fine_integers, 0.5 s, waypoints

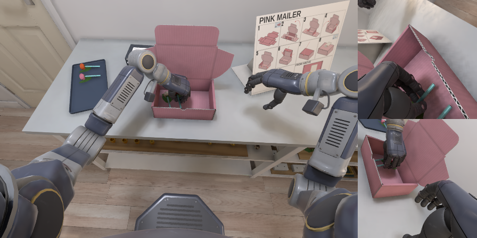R 458 -234 148, 15 14 -98, 69 70 21, 62, tips 15 9 124, 21 86 125, 4 85 125, -13 86 122, -27 88 109. L 531 23 31, 19 0 -98, 0 100 0, 4, tips 15 -34 124, 21 -54 125, 4 -51 124, -13 -51 121, -27 -50 109. Base. Camera 103 3 564, 53 3 -85, 5 -100 0
45799,-23397,14799,11574,28123,2918,6175,1506,863,12422,2086,8553,12495,381,8524,12499,-1276,8557,12167,-2736,8790,10915,53125,2304,3110,42,29515,39,353,1498,-3396,12422,2100,-5396,12550,438,-5102,12401,-1252,-5127,12118,-2725,-4973,10914,0,0,0

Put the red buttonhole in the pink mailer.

45802,-23411,14787,11576,28126,2911,6202,1523,838,12429,2082,8536,12494,378,8528,12495,-1274,8572,12168,-2748,8715,10917,53112,2383,2160,18,29502,40,0,1500,-4139,12206,2064,-4884,12356,461,-5080,12391,-1260,-4955,12054,-2731,-4966,10914,1,-3,0
